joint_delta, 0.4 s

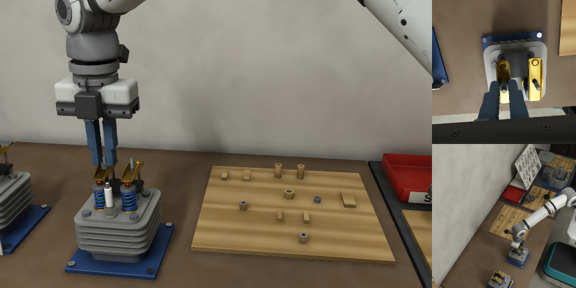R joints -54 44 70 0 66 54, 447 535 163, 0 0 -100, 0 -100 0, 12. Torso joints 534. Base. Camera -137 285 450, 91 12 -40, 13 -99 0

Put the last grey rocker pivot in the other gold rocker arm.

R500498498500503500515 B500500500
